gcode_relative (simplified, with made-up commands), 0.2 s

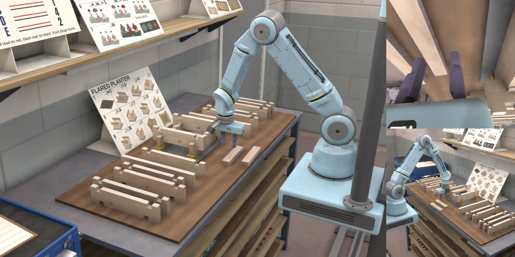R 483 -4 69, 0 0 -100, 100 4 0, 38. Base. Camera -176 1446 795, 45 -81 -39, -88 -48 0

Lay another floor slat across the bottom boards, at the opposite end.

G91 G1 X-11.5 Y-0.6 Z-6.7
